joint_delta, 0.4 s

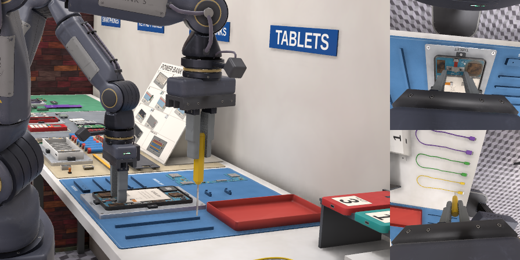R joints 41 -2 22 94 -18 82 -123, 348 -402 1075, 0 0 -100, -96 -27 0, 15. L joints -36 33 0 116 -24 46 55, 342 18 884, 1 0 -100, -1 100 0, 39. Torso joints 470. Base. Camera -86 -1355 1301, 40 90 -18, 92 -40 4

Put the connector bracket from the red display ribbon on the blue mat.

R500500500500500500500485 L500503499501499495501481 B500500500
